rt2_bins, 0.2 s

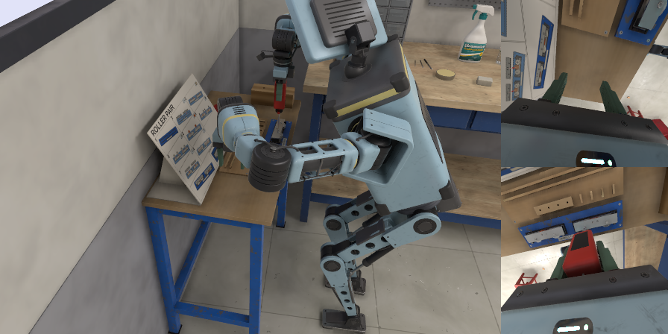R 387 -134 204, 1 1 -100, -1 -100 -1, 44. L 491 203 111, 0 0 -100, -100 1 0, 62. Base. Camera 210 1278 951, 16 -78 -61, -98 -21 1

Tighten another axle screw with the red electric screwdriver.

0 128 128 124 128 128 128 181 128 128 128 128 128 128 111 128 128 128
